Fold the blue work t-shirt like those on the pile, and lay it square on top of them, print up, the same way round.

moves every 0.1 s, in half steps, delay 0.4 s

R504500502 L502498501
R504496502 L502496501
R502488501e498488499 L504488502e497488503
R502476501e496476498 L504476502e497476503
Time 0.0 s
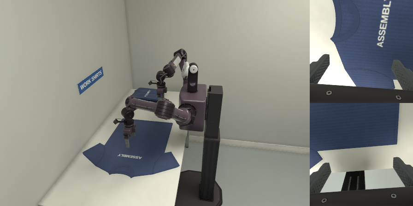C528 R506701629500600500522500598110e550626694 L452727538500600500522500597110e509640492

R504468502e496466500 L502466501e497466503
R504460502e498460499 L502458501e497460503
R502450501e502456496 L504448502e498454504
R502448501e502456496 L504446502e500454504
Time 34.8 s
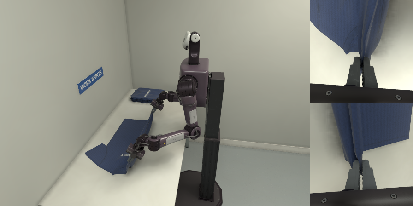C528 R485755676450586511416449519004e596704635 L449755521451586512584551481003e556709539

R536532492500500504500 L536532492500500504500
R534528493 L535528491e526490511
R534526493501500503500 L533526490501498503500
R531522494501500503500 L531522494501498503500
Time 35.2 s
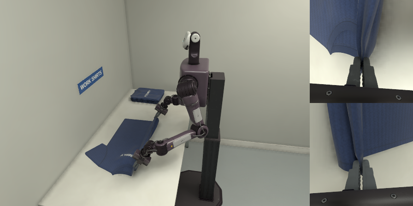C528 R493766674448585512417447519004e604700636 L458766519448585512582553481003e566707539

R528518495501500503500 L530516496498500504500
R528512495501500503500 L527510494
R527508494 L525506494501500503500
R524504495501500503500 L522504495
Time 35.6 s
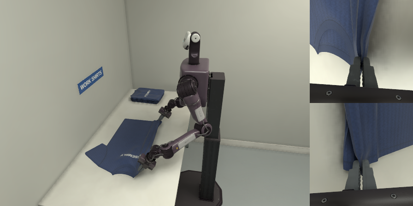C528 R501772672446584512419445519004e609696635 L465773517446583513581555482003e572705541

R521502496e511488490 L522502495
R513500499 L514500498499500502500
hold
R502500501 L500498500
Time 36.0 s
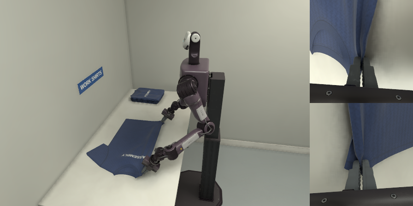C528 R506776671445583513420444518004e613693634 L471775516445582513580557481003e576703541

hold
hold
hold
R502500501500500500518 L502498501500500500518
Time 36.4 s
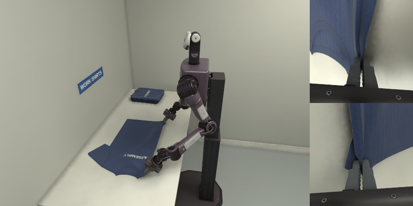C528 R509776670444582513420443518004e615692633 L474776515444582513580557481003e578702541

R502498501
L500498500
L500496500
R502498501
L504498500
R507498499 L509498500
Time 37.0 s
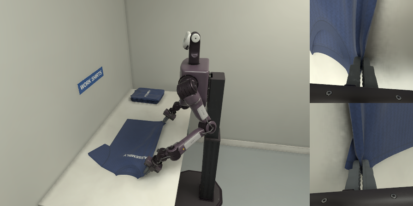C528 R509776670444582513420443518004e615692633 L474776515444582513580557481003e578702541

R510496498 L511498500
R515494496 L516494498
R521488496 L522488495
R528482495499500497500 L527480493499500497500e515492507
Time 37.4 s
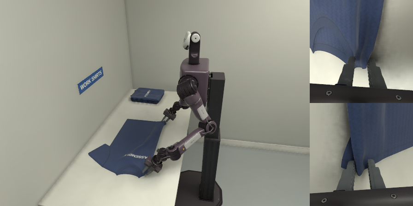C528 R509775670444582513420443518022e615691633 L474775515444582513580557481021e578702541

R529474493497500492500 L529474493500500491500
R524464495496500485500 L524464495497500483500
R517454497495500476500e501496494 L516454498495500476500
R501448498493500471500 L502448501495500472500
